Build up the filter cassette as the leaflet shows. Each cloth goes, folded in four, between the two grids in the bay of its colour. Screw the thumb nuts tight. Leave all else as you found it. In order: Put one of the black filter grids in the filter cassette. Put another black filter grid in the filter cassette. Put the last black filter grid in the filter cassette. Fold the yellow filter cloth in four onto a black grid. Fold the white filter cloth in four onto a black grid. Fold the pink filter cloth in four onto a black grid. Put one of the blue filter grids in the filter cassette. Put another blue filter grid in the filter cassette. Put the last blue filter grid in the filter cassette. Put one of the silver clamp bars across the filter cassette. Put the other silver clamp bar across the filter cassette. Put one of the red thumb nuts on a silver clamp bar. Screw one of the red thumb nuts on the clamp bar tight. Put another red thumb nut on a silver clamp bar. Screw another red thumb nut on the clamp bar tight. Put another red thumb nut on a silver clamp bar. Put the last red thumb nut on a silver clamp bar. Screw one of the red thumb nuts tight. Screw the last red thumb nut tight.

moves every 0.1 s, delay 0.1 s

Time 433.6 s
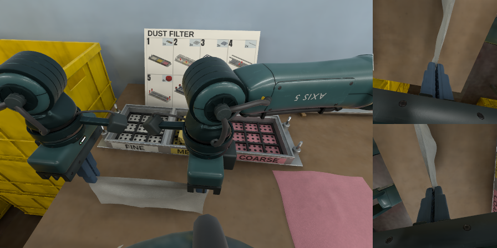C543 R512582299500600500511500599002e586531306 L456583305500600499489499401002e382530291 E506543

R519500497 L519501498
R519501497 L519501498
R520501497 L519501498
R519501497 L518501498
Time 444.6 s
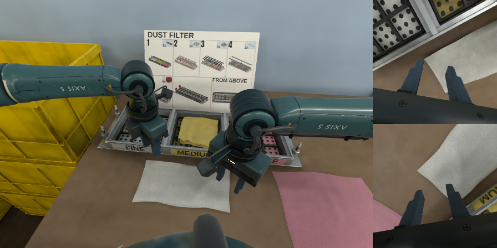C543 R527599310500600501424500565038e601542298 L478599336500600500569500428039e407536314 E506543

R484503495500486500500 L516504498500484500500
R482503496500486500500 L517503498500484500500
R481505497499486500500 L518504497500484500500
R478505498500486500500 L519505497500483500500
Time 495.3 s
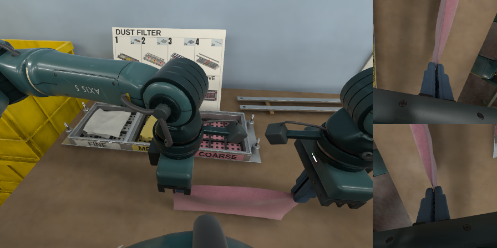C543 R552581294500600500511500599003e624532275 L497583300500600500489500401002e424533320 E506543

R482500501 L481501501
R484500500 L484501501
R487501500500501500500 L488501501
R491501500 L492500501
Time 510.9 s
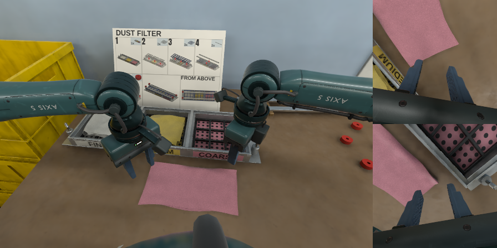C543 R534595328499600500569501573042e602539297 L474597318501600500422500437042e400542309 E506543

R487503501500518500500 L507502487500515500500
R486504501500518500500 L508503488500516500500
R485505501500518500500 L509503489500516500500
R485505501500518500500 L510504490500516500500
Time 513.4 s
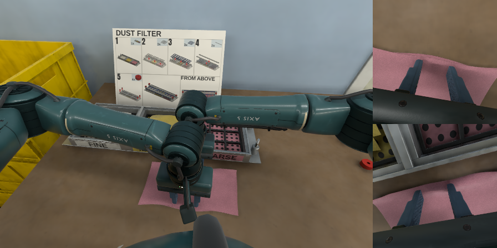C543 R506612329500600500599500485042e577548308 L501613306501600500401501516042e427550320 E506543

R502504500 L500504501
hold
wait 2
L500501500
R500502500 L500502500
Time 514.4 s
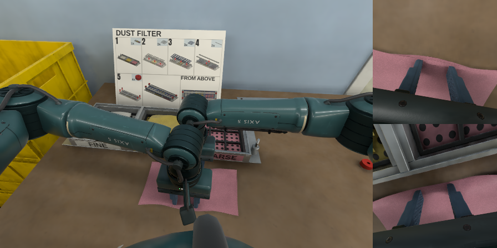C543 R506614330500600500599500484042e577549308 L501615306501600500401501516042e427551320 E506543

hold
hold
hold
hold
R500503500500500501495 L499503500500500500496
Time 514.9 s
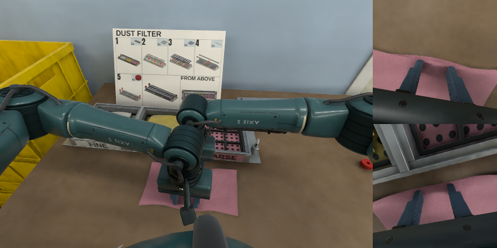C543 R506614330500600500599500484042e577549308 L501615306501600500401501516041e427552320 E506543

hold
hold
hold
R500503500500500500495 L500503500499500500495
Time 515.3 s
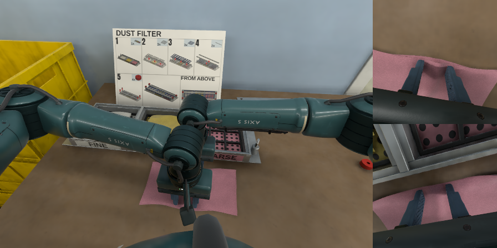C543 R506614330500600500599500484037e577549308 L501615306501600500401500516037e427551320 E506543

hold
hold
L500502500
R500503500500500500495 L500502500500500500495
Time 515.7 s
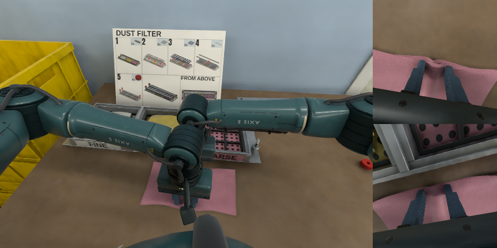C543 R506614330500600500599500484032e577549308 L501615306500600500401500516032e428551320 E506543

L500503500
hold
hold
R500503500500500501496 L500503500500500500496
hold
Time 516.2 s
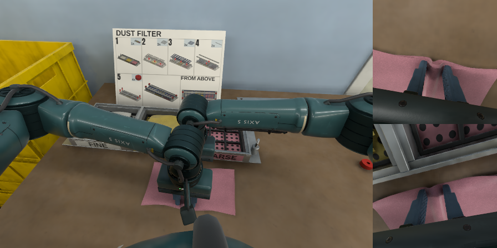C543 R506614330500600500599500484024e577549308 L501615306500600500401500516024e428551320 E506543

hold
hold
R500504500499500500495 L499502500500500500495
hold
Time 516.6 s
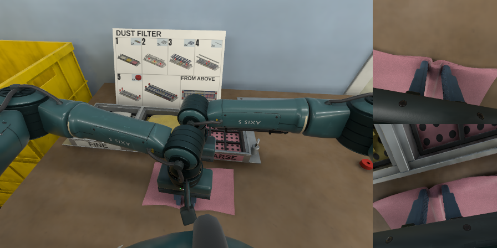C543 R506614330499600500599501484019e577549308 L501615306500600500401500516019e428551320 E506543

R500503500500500500500 L500503500
hold
R500503500500500500495 L499503500500500500495
hold
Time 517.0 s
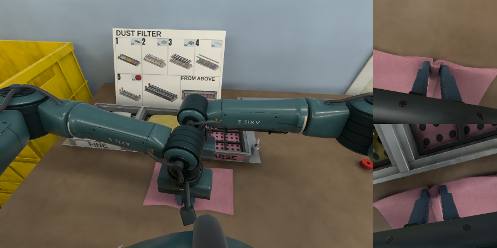C543 R506614330500600500599500484016e577549308 L501615306500600500401500516015e428551320 E506543

hold
hold
R500503500500500500492 L500503500499499500493
R500504500500500500492 L500503500499500500493
L499503499500500500495
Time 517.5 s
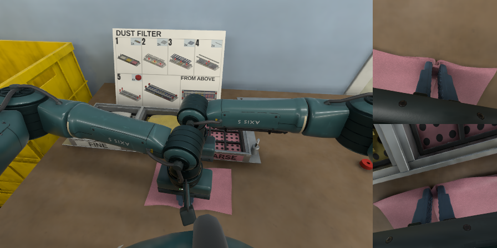C543 R506614329500600500599500484006e577549308 L501615306501600500401501516010e428552320 E506543

R501503500 L499503499500500500495
L499503499499500500495
hold
hold
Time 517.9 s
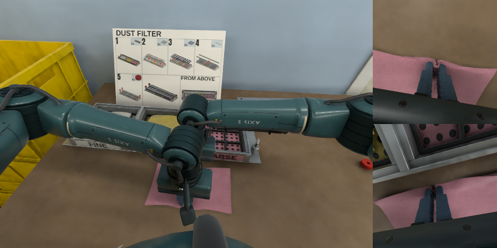C543 R506614329500600500599500485006e577549308 L501615306501600500401501516010e427552320 E506543

hold
hold
hold
hold
hold
R501504501
hold
hold
R501503500
hold
hold
hold
hold
hold
hold
R501504501
hold
hold
R501503501
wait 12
R501504501
hold
R501503501
hold
L500504499
hold
L499503499
hold
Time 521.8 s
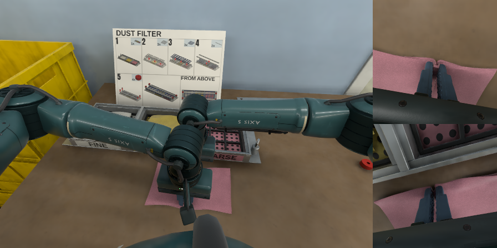C543 R506614329500600500599500485006e577549308 L501615306501600500401501516010e427552320 E506543

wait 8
L500502499
R501501501 L500501499
R501499501 L499498500
R500496501 L499495500500500501500
R500493500 L500493500
R500492500 L500492499
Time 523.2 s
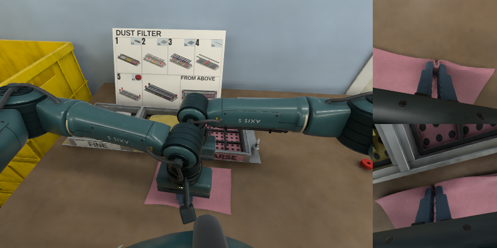C543 R506612329500600500599500484005e577548308 L501613306500600500401500516009e428550320 E506543

R501492500 L500492500
R500492500 L500492500
R500492500 L500492500
R500493500 L500493500
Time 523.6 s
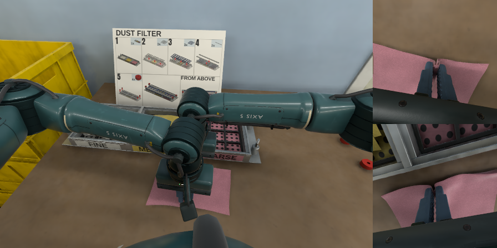C543 R506609329500600500599500484005e578546308 L501609306500600500401500516009e428549320 E506543

R500495500 L500495500
R500497500 L500497500
hold
hold
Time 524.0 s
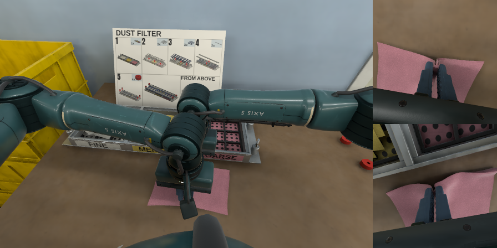C543 R506607329500600500599500484005e578545308 L501608306500600500401500516009e428548321 E506543

hold
R500499500 L500499500
R500497500 L500497500
R500493500 L500493500
R500489500 L500490500
R500486500 L500486500
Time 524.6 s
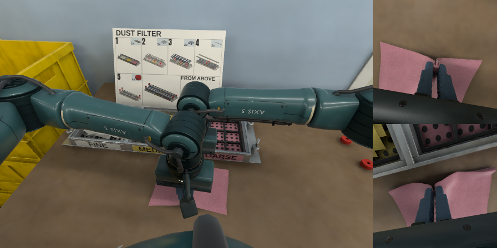C543 R506605329500600500599500484005e578544308 L501606306500600500401500516009e427546321 E506543

R500484500500500499500 L499484500
R500482500 L500482500
R500481500 L500482500500500501500
R500481500 L500482500
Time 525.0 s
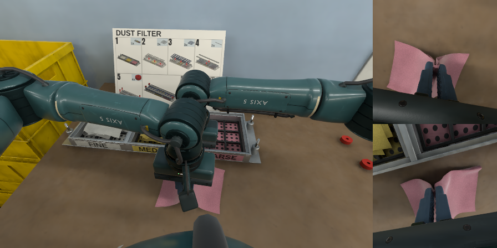C543 R506598329500600500599500484005e578540308 L501599306500600500401500516009e428542321 E506543

R500482500 L500482500
R499482500 L500482500
R500482500 L500482500
R500482500 L500482500
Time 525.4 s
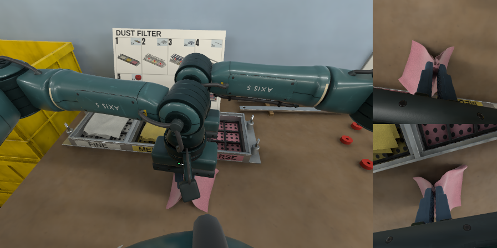C543 R506590329500600500599500484005e578536308 L501591306499600500401499516009e428538321 E506543

R500482501 L500482500
R500482501 L499482500
R498482502 L499482501
R497483503 L498483503
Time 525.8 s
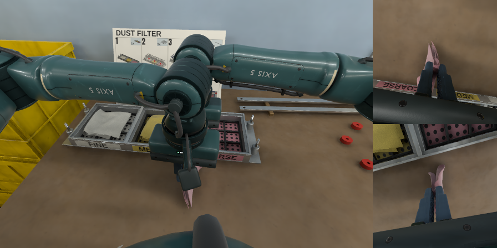C543 R506582329500600500599500484005e577532308 L501583306499600500401500516009e428534321 E506543

R496483504 L497483504
R495483505 L496483505
R495484505 L496483505
R496487505 L496486505
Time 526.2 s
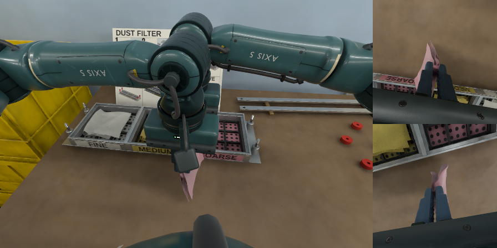C543 R504575331500600500599500484005e574529309 L500576308500600500401500516009e426531321 E506543

R496489504 L497489504
R497492503 L498493503
R498495502 L499496502
R499498501501501500500
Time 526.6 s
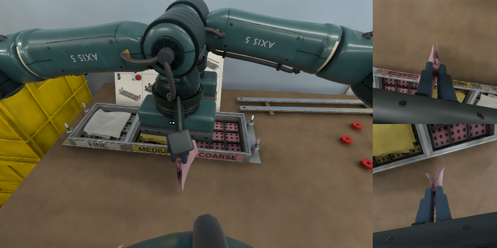C543 R503571332500600500599500485005e573527309 L499572309500600500401500516009e426529320 E506543

hold
hold
hold
hold
